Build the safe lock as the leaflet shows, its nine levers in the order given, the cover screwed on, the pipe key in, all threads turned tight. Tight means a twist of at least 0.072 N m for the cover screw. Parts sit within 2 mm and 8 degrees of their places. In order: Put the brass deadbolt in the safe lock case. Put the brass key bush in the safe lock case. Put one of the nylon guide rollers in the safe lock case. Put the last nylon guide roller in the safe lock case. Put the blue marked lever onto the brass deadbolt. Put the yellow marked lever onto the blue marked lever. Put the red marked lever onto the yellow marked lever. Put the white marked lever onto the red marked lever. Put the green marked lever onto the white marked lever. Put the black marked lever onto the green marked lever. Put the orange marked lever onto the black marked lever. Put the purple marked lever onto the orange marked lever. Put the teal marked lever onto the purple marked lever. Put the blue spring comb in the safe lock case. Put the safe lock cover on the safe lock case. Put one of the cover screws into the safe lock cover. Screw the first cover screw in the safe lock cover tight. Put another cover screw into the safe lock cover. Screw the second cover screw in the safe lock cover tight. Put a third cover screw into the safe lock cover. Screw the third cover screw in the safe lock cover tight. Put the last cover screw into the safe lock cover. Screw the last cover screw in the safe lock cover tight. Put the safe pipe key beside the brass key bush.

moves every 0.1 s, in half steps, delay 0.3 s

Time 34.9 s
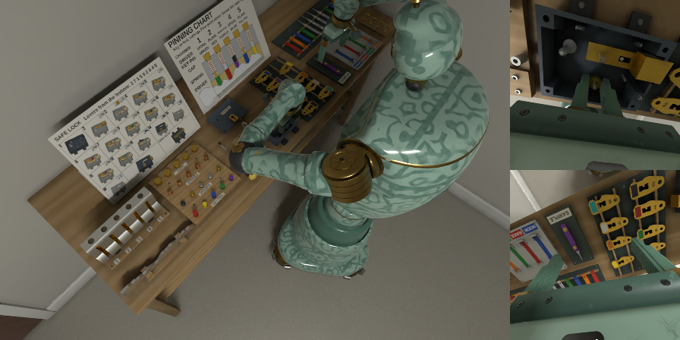C563 R580727489500600500426500433110e651672503 L538768427500600500565500576019e500711365

hold
hold
L500500500500500500510
L501500498500500500508
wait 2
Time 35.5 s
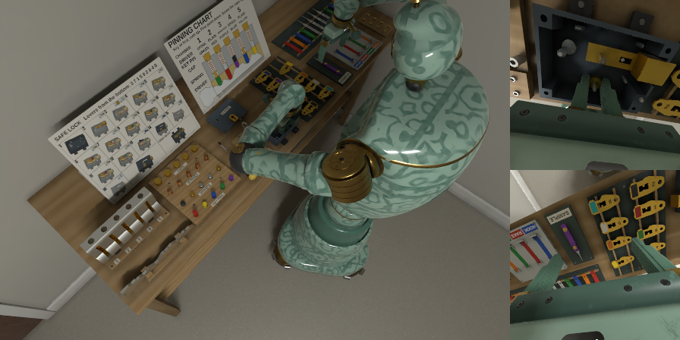C563 R580727489500600500426500433110e651672503 L538769427500600500565500576019e500712365

L500496500
L500484500
L500468500500498500500
L496454495500488500500
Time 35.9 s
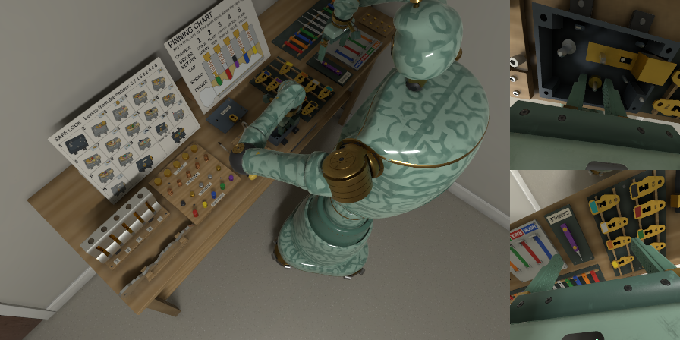C563 R580727489500600500426500433110e651672503 L538769427500600500565500576027e500712365

L488448489500474500500
L467456468500456500500
L447472451500442500500e462474445
L437486443500438500500e465484431
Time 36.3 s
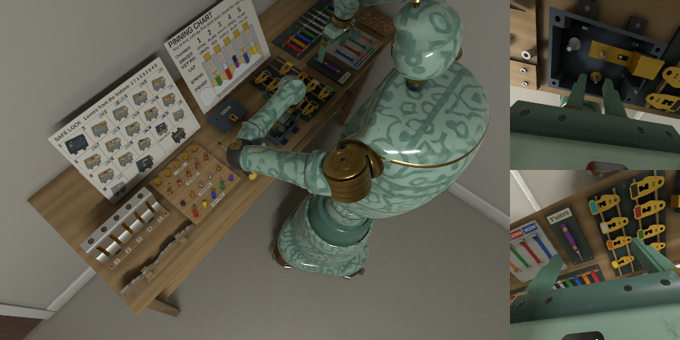C563 R580727489500600500426500433110e651672503 L537762426500600500560500580027e498708366

L439496444500440500500
L444504452500446500500
L452512458498454499500
L470520472498464499500
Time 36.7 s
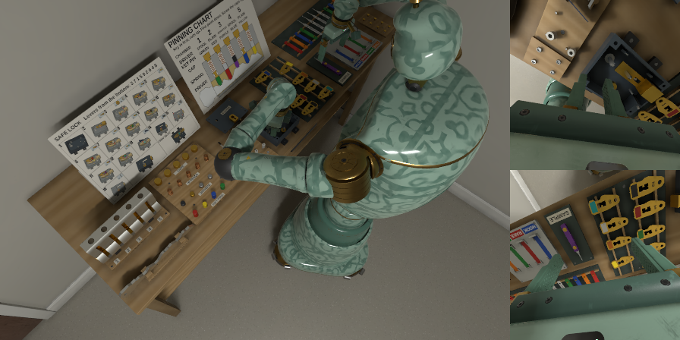C563 R580727488500600500426500433110e651672503 L526756416500600500523500597027e491702355

L482524483500472500500
L493518492500484500500
L497506496
hold
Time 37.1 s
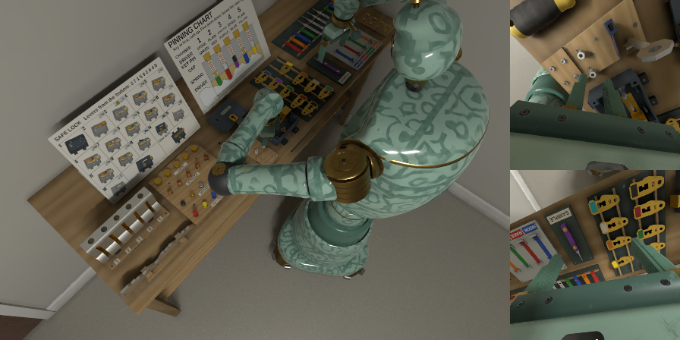C563 R580727488500600500426500433110e651672503 L518760409500600500491500600027e487701344

hold
L500510500499500502495
L501520498
L501524498
L500518500
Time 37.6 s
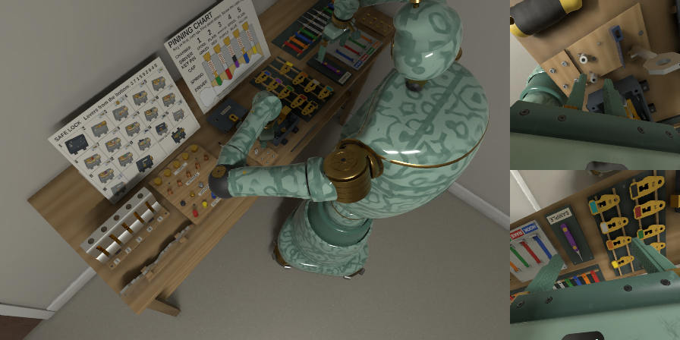C563 R580727489500600500426500433110e651672503 L517761408500600500486500599027e488702342

L500512500
L500508500
hold
hold
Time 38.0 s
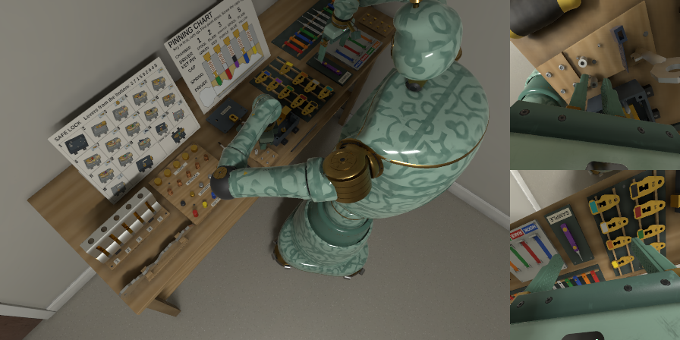C563 R580727489500600500426500433110e651672503 L517766408500600500486500599022e489704342

hold
L501498498500500500486
hold
hold
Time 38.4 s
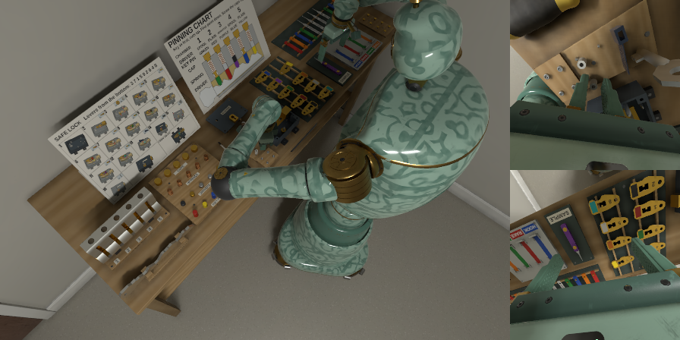C563 R580727489500600500426500433110e651672503 L517767408500600500486500599022e489705342

hold
L500492500500500500496
L500478500500498500504
L504464505500488500500
L513452514500476500500
